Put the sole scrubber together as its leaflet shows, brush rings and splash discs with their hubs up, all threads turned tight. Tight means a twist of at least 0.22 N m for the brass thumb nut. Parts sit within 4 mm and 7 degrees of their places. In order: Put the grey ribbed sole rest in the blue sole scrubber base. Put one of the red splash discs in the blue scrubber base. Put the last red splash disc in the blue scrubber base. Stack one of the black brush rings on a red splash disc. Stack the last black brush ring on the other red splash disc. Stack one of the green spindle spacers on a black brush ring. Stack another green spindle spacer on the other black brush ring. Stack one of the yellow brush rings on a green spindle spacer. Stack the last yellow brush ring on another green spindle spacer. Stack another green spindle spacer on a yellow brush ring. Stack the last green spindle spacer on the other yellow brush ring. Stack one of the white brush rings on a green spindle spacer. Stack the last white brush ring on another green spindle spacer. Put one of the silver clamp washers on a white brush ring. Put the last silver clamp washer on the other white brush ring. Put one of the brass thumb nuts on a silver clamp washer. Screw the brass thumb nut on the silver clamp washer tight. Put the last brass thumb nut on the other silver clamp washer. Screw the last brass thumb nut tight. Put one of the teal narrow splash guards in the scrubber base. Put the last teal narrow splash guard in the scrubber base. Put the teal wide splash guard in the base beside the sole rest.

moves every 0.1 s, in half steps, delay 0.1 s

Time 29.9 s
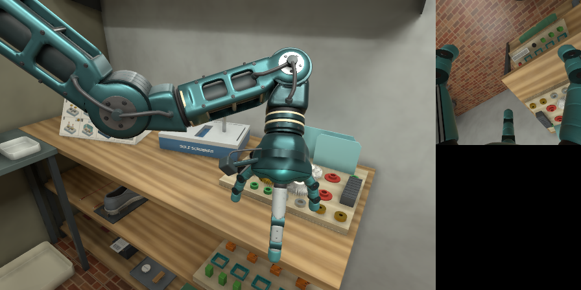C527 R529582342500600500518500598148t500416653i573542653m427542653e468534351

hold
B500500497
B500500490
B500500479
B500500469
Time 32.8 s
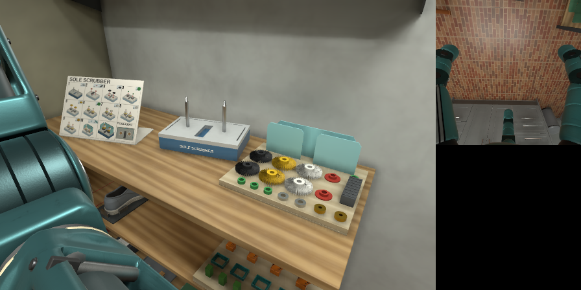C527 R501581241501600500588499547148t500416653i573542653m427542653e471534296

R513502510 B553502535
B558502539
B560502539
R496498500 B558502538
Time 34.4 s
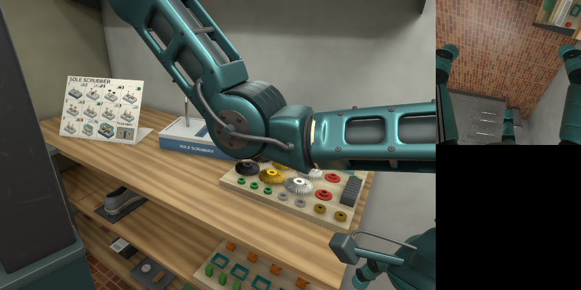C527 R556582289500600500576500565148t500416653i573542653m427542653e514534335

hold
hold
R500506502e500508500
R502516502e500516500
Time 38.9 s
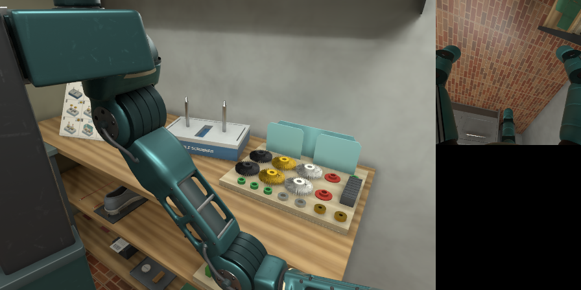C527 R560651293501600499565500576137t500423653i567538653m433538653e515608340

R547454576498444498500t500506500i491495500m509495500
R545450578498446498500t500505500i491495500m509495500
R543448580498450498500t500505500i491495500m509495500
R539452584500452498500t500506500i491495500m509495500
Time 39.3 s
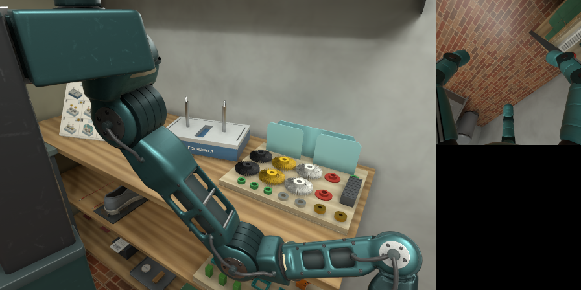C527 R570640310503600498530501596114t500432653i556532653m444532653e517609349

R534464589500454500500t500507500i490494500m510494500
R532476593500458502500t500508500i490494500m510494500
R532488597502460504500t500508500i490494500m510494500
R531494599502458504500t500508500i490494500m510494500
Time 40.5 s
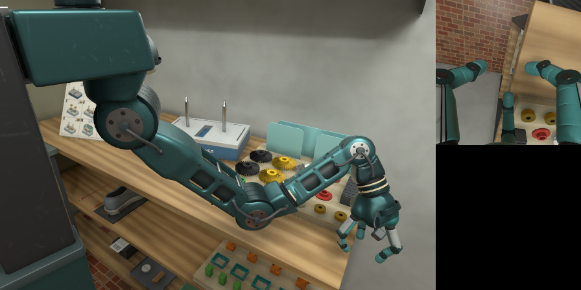C527 R594626372500600500433500575059t500457652i531518652m469518652e527601378

R528462591502456500500t500503500
R528470595502454500500
R528482597502454498500
R525490599500454498500
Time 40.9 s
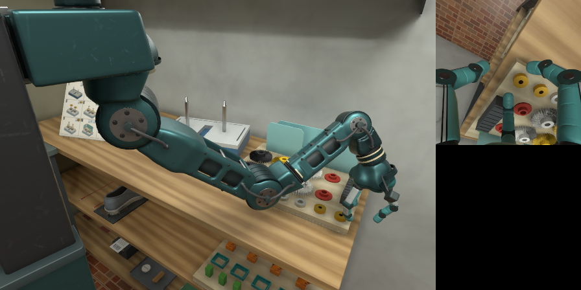C527 R600619393499600501412499547062t500460652i534519652m466519652e531594387

R524494596498454498500
R522494590500458498500
R516492570500468500500
R512492547500478500500
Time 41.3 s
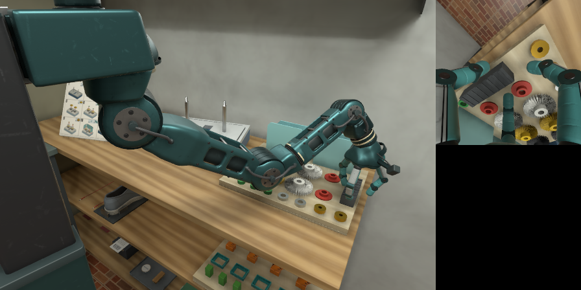C527 R605617413500600500401500516062t500461652i534520652m466520652e533587395

R506496523502488498500
R501498506
hold
hold
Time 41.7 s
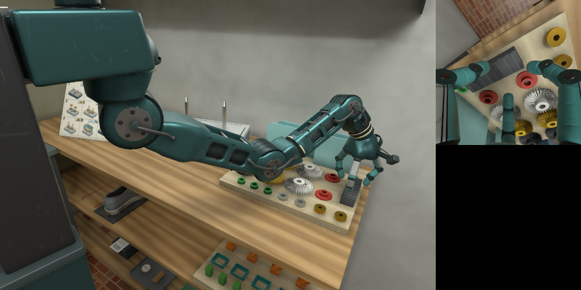C527 R606616418500600500400500508062t500461652i534520652m466520652e533585396

hold
R500516498
R500532496
R500538496498500500500
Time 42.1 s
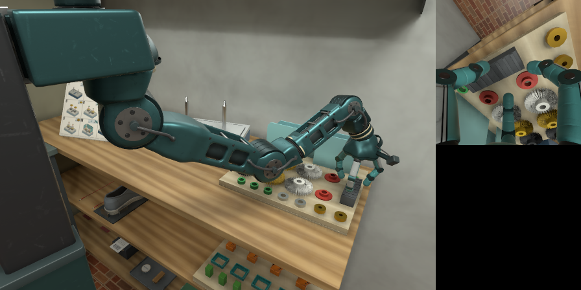C527 R607619418500600500400500509062t500461652i534520652m466520652e533587395

R500538498
R500532500
R500522500
R500512500
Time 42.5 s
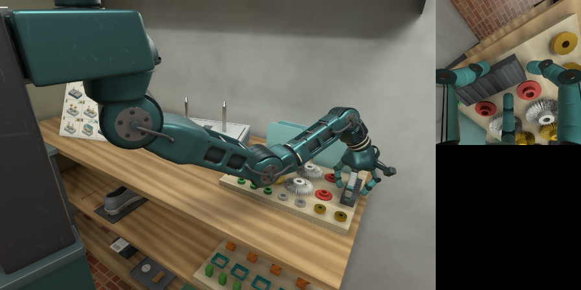C527 R607626417500600500400500508062t500461652i534520652m466520652e531589395

hold
hold
Rt500503500i498499500m502499500
Rt500508500i493496500m507496500
Rt500512500i490494500m510494500
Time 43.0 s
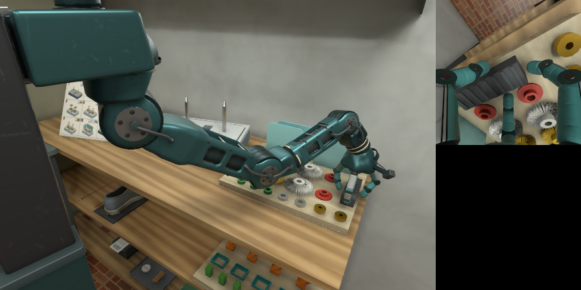C527 R607627417500600500400500509060t500462652i533519652m467519652e531590395

Rt500511500i490494500m510494500
Rt500503499i497498499m503498499
Rt500510496i488493495m513492495
Rt500518491i478487488m523487488
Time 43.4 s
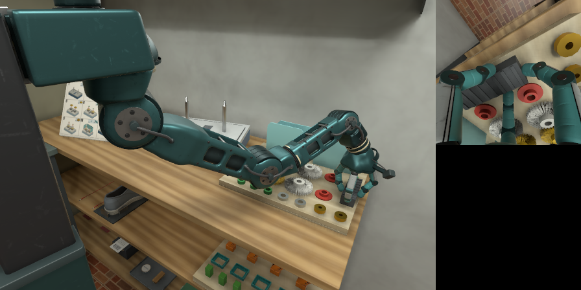C527 R607627417500600500400500509045t500470653i527515652m473516653e531590395

Rt500522490i474485486m527484485
hold
Rm526485486
hold
hold
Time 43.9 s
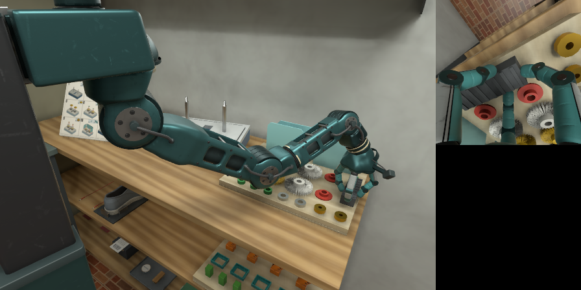C527 R607627417500600500400500509041t500471651i524514651m474515651e531590395

R496480502500498500500
R487460507
R462454525502496500500
R434462538502494500500i477487488
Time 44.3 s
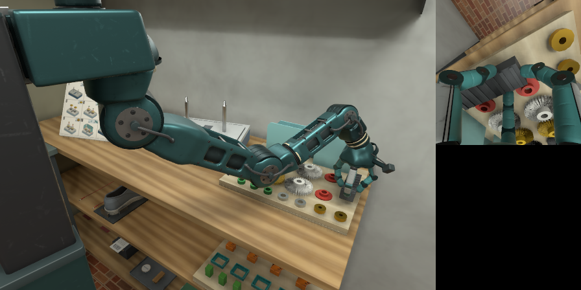C527 R603620420500600500400500507041t500471651i524514651m474515651e530590396

R417472549500492498500
R409478554500492498500
R407482558502492500500
R407484558502492500500
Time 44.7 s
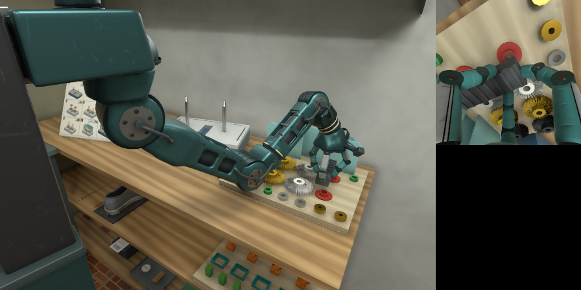C527 R584615431502600501400502501041t500471651i524514651m474515651e521598402

R405486556500490500500
R405486556500490500500
R407486558502492500500
R409486558502492500500m525484486
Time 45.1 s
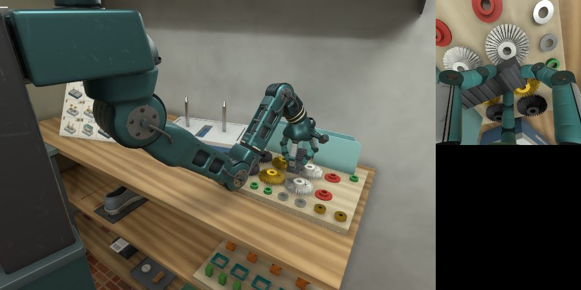C527 R563612444503600502400503494041t500471651i524514651m474515651e510602410

R408488560502490498500m525484486
R408490562502490498500m525484486
R410494562500490498500m525483486
R412496565500490496500i478487489m525483486
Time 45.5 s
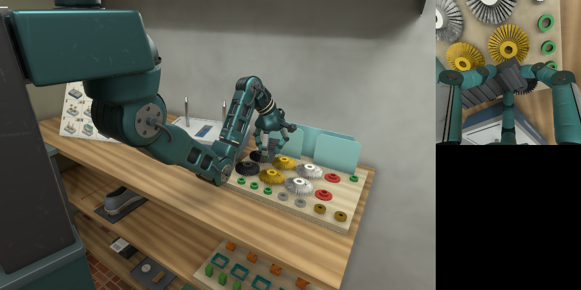C527 R544610458505600504401506486041t500471651i524514651m474515651e499604418

R414496567502488496500m525483486
R414496567502488496500m525483486
R412496565500490496500m525483486
R410494562502490498500m525483486
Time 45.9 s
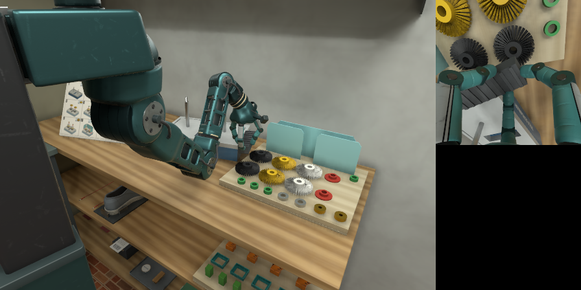C527 R524609472508600505403509478041t500471651i524514651m474515651e487603425

R409494558502492498500m525483486
R407496556500492498500m525483486
R409498558498494502500m525483486
R414496565498498504500m525483486
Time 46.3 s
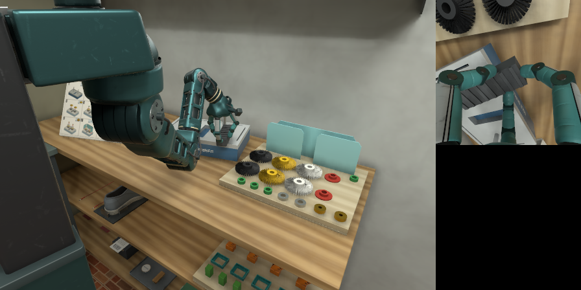C527 R504609486509599505404510473041t500471651i524514651m474515651e475599431

R425494576497504508500m525483486
R436490585497508510500m525482486
R452490586497510510500m525482486
R466492585497510508500m525482486
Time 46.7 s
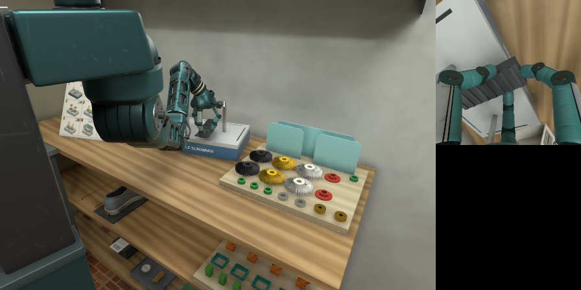C527 R490607503503600501403503477041t500471651i524514651m474515651e468584442

R480502567499508506500m525482486
R490514541502504504500m525482485
R498514520502502502500m525482485
R501504508m525482485
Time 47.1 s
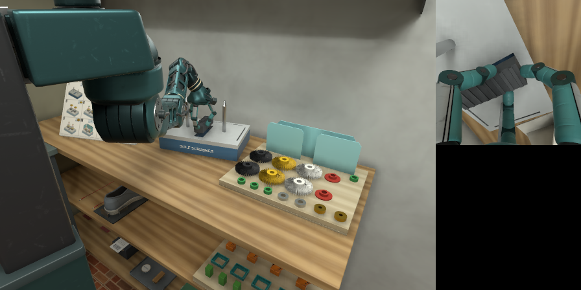C527 R486609514500600499402500481040t500471651i524514651m474515651e467572448

Rm525482486
Rm525482486
Rm524482485
R500504498502500500500m524482485
R500508496502500498500m524481485
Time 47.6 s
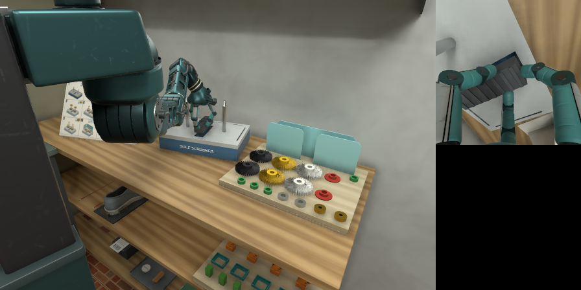C527 R487610514500600500402500481040t500471651i524514651m474515651e467573448

R502510496502500498500m524481486
R500508496m524481486
R500510498502500498500m524481486
R500510498m524481485
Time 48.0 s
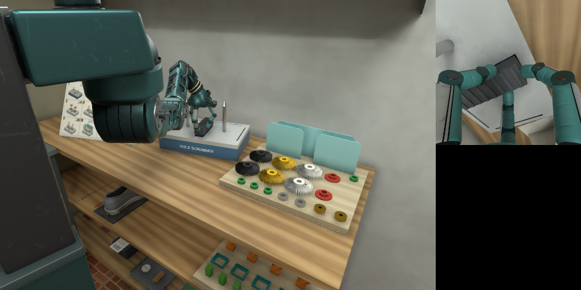C527 R487612513501600501402501481040t500471651i524514651m474515651e467576446

R500510500m524481485
R500510500m524481485
R500510500i478488490m524481486
R502512498m524481486
